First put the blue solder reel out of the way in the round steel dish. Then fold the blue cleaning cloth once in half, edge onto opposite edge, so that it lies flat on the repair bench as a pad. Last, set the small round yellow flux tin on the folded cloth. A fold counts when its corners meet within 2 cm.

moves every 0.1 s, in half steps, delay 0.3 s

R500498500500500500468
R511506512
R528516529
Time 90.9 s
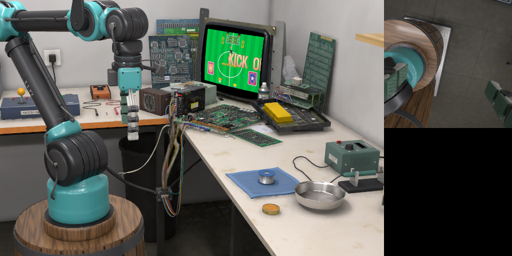C518 R466601565500600500522500402116

R545524545500498500500
R561532558
R568538565501498499500
R572538567503496497500
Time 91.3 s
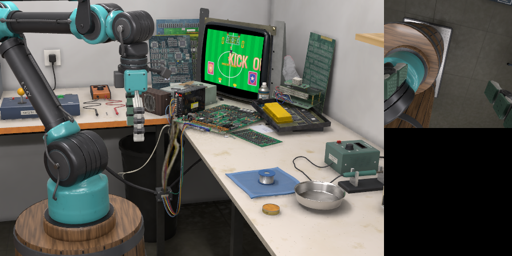C518 R470603569499600499522499402115

R573538568
R572538570
R572538570503498500500
R572538570
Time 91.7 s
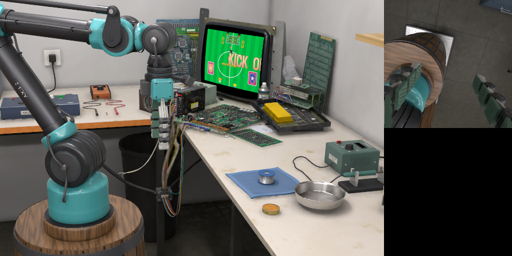C518 R485612583499600499524499403084

R573538568503498497500
R573540568503498497500
R573540571501498499500
R573538571501498499500
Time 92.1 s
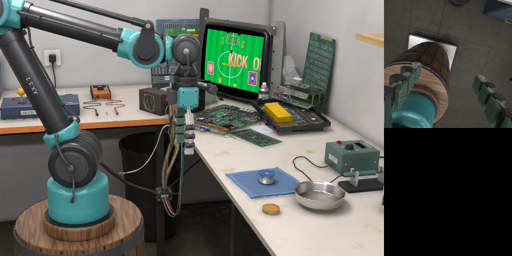C518 R503622600499600499526499403084

R573538568503498500500
R573538568503498500500
R573538568503496497500
R573538568
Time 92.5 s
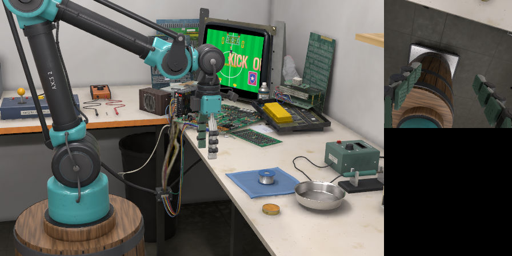C518 R519631616499600499527499404084

R573538568501498499500
R570538568
R570538568503498500500
R570538568
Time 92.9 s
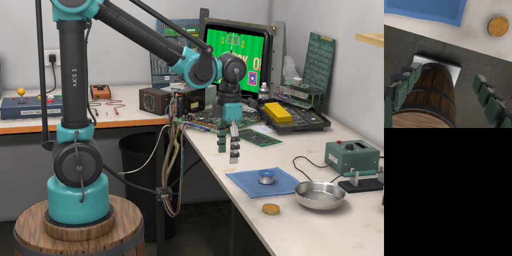C518 R536640631500600499529499404084

R570538566501498499500
R568536565
R561532558500498500500
R550526549
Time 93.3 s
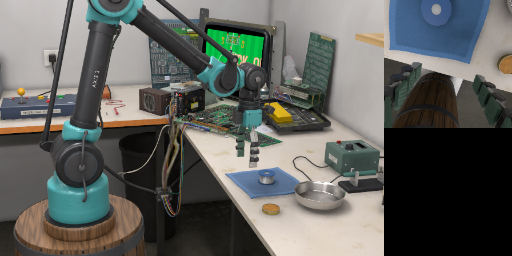C518 R552650647500600500530500405084

R537518536501498499500
R526512525
R514506515
hold
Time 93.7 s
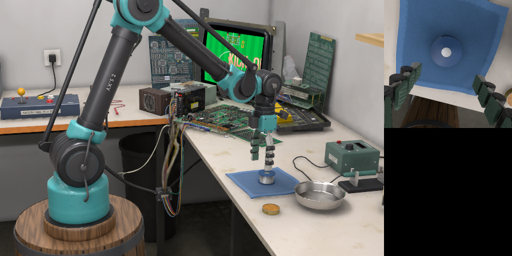C518 R563656658499600499531499405084

R500496500
R499496499
hold
hold
R499496499
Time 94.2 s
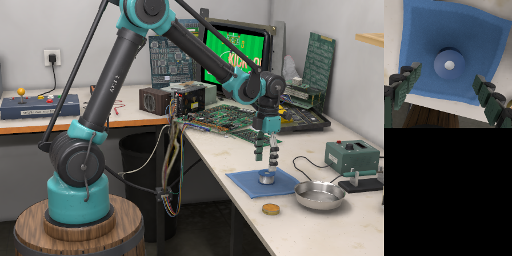C518 R565657660500600500532500405084

R497494497
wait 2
R500500500
R504514502
R507530502
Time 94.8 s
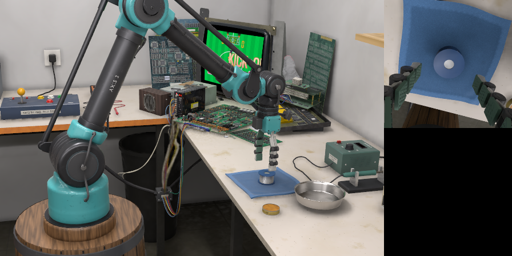C518 R565657659500600500532500405084

R504536502
R503536500
R500526500
R500516500
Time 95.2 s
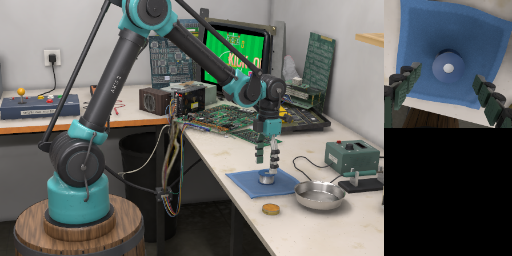C518 R566661660500600500532500405084

R497508500
hold
hold
R500496500
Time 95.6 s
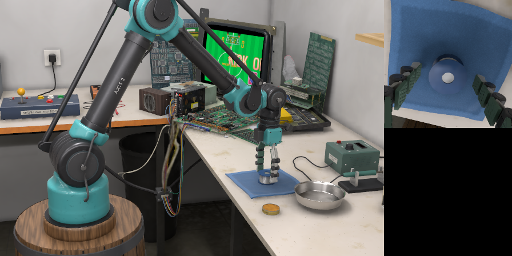C518 R567668660500600500532500405084

hold
hold
R499496499500500500462
hold
hold
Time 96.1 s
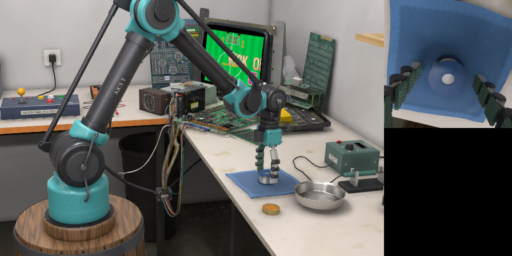C518 R567668660500600500532500405084

hold
hold
hold
hold
hold
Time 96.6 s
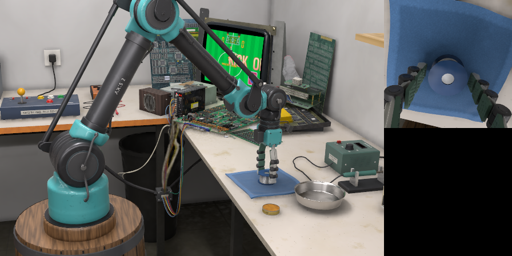C518 R567668660500600500532500405056

hold
hold
R499474499
R503450494
R518438478
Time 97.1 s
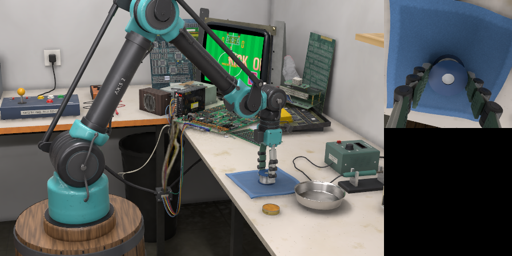C518 R567668660500600500532500405055

R534438460
R547458442
R558482431
R564494425
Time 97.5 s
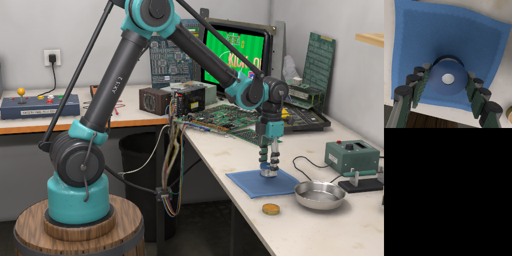C518 R570658657500600500532500405055

R563496427
R561496428
R558496431
R550498439
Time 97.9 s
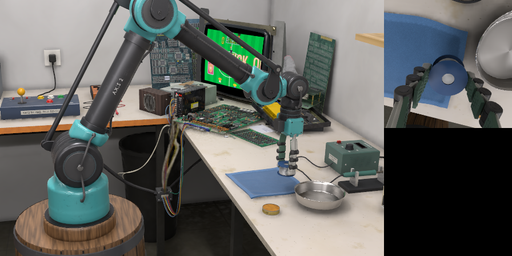C518 R583654641499600500532500405055

R541498450
R531502463
R520504475
R509502489
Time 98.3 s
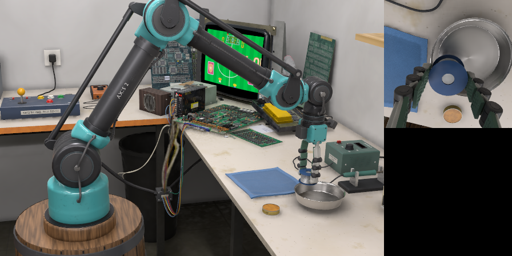C518 R595655627499600500532500405055

hold
R497494500
hold
hold
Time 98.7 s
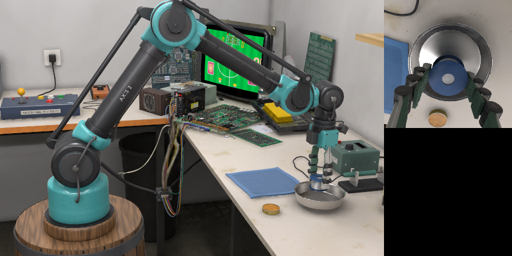C518 R599656622500600500532500405055

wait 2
R497496503
hold
R499494501
hold
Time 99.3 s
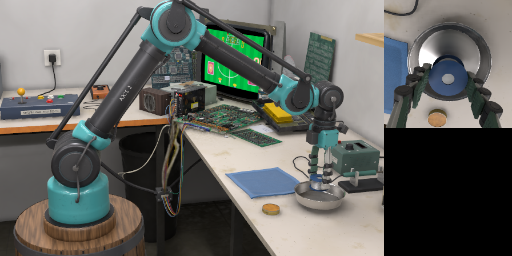C518 R599656622500600500532500405055

hold
R497512500
R497526500
R499530501
R499530501
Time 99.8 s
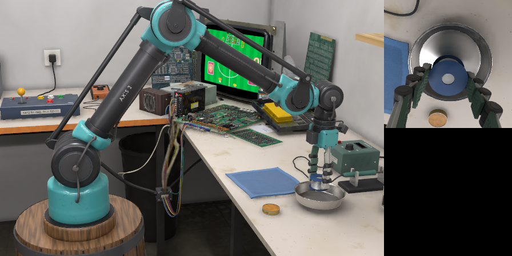C518 R599656623500600500532500405055

R500522500
R497512500
R497504500
hold
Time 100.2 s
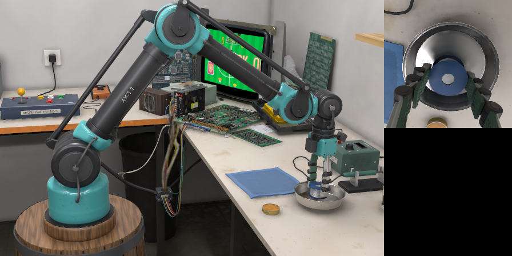C518 R599664623500600500532500405055

hold
R499496501
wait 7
R497496500500500500513
hold
hold
hold
hold
hold
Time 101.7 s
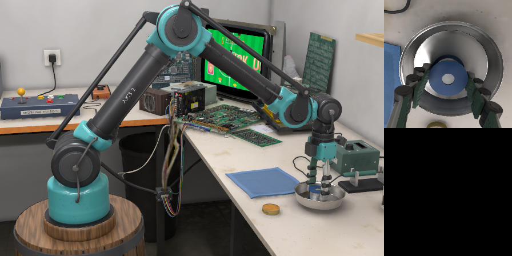C518 R599665623500600500532500405055

hold
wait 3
R500494500
R500482500
R499468499
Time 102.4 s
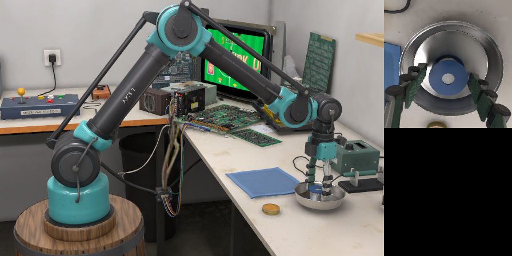C518 R599665623500600500532500405068

R497458500
R497460500
R499476501
hold
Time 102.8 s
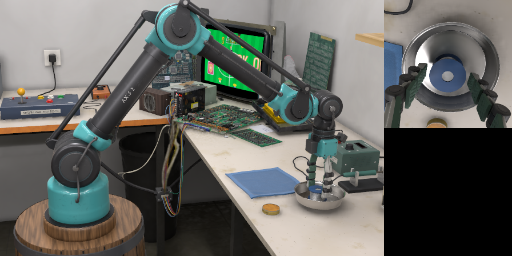C518 R599661622500600500532500405068

hold
R494496503500500500460
R477492511503500500460
R454490521504500502460
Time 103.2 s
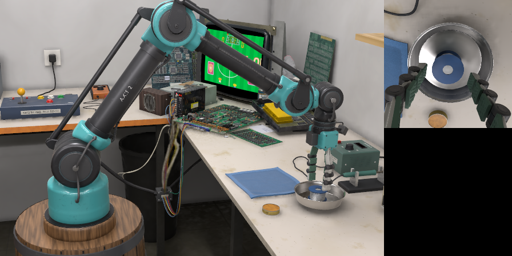C518 R599657623500600500532500405068

R433492534506500500500
R418496542507500502500
R415504544507500504461
R424516539507500504500
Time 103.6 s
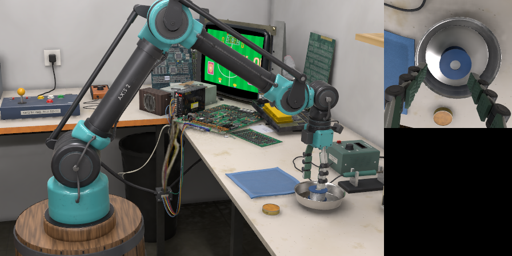C518 R594656625499600502532502405068

R450534526507500502500
R476546512506500503500
R491542505
R496528501503500503500
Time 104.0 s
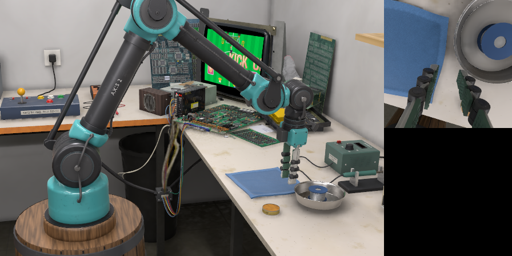C518 R576659635498600507532507405024

R500514500
hold
hold
hold
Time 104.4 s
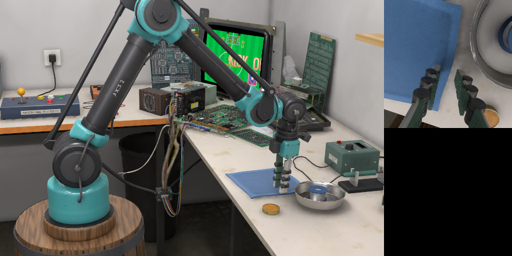C518 R574667636496599510531510406024

hold
hold
R499496499
hold
R499498499
R499498499
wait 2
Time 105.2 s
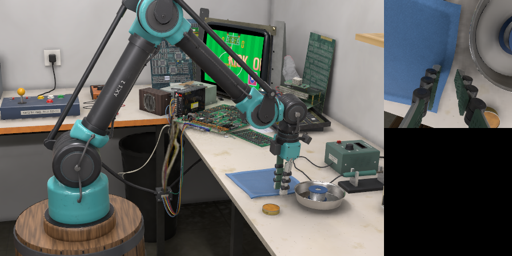C518 R574668635496599510531510406024

R500502500
R500506500
R500506500
R500506500
R500506500
R499506501
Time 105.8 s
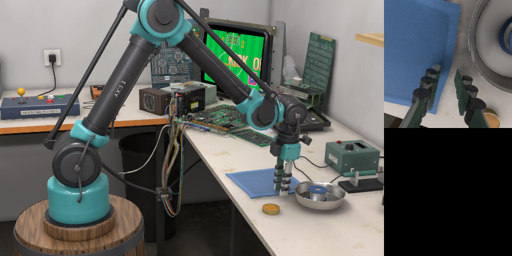C518 R574669635496599510531510406024

R497506500
R499498501
hold
R497498500
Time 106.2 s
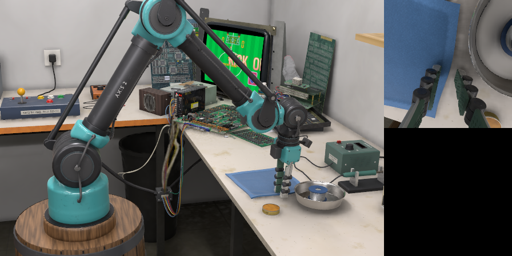C518 R574671635496599510531510406024

hold
hold
hold
R500498500500500500475
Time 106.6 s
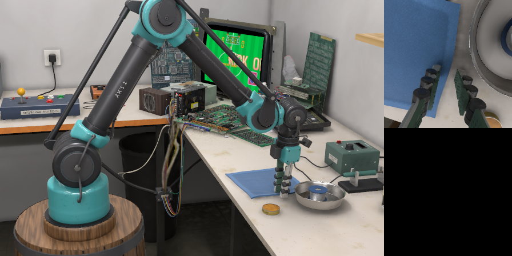C518 R574670635496599510531510406024

hold
R497498500
R497498500
hold
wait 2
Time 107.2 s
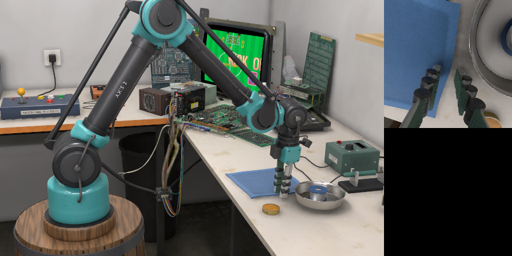C518 R574670635496599510531511406014

R499502499
hold
hold
hold
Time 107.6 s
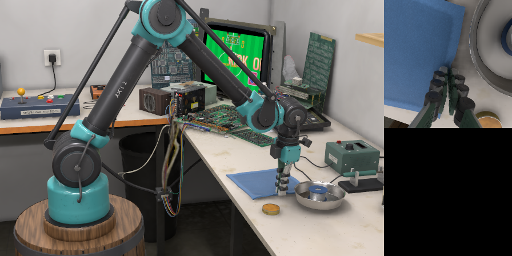C518 R574670635496599510531511406002

hold
R497482508494500497500
R492464518487500495500
R485456539486500494500
R479458559489500494500
R474472577
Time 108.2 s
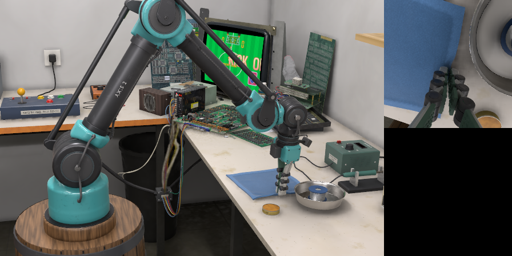C518 R574668637497600507532508405002

R471488586
R469500587
R468508585
R471514580
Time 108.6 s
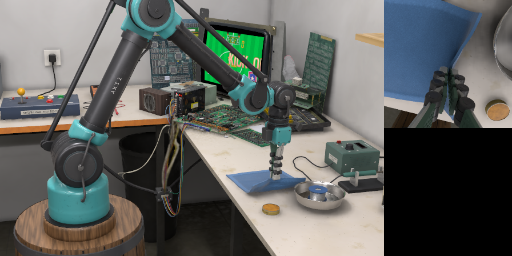C518 R569661651500600500532500405002

R475516573
R479514562
R480514549
R486510535
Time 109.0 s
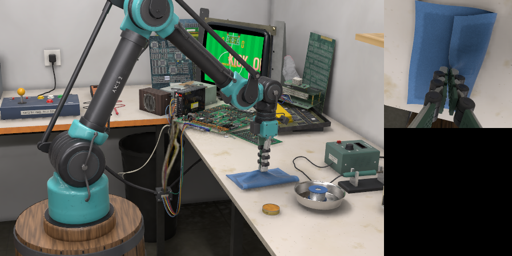C518 R563664669501600500532500405002

R491506525
R495502513
R497500503
hold
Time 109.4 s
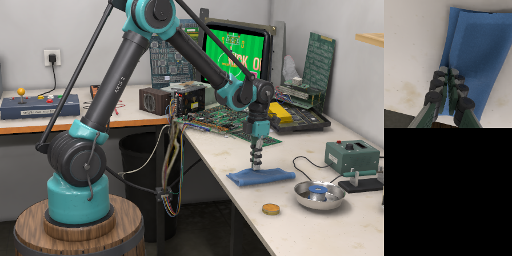C518 R560667679500600500532500405002

hold
R499496499499500501516
hold
hold
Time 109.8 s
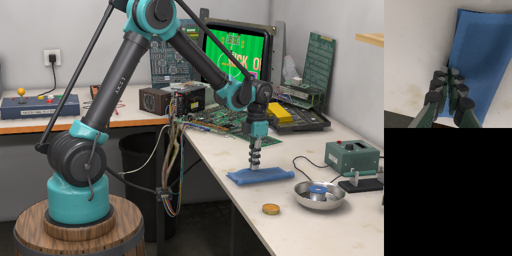C518 R559668680500600501532500405002

hold
hold
hold
hold
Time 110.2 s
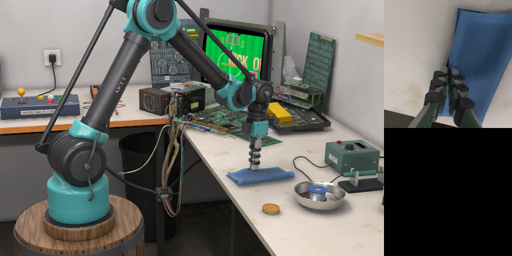C518 R559668680499600500532500405008

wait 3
R500476492500500500540
R499456479500500500540
R500458450501500499540
R502470424501500499540
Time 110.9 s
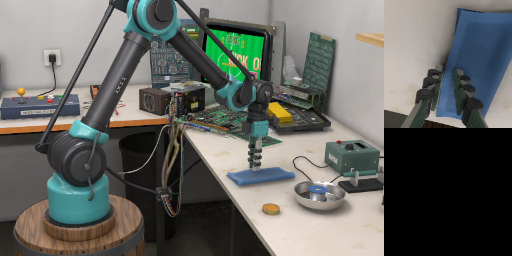C518 R559667680500600500532500405018

R504484408500500500540
R503494404500500500538
R503496401
R503496401
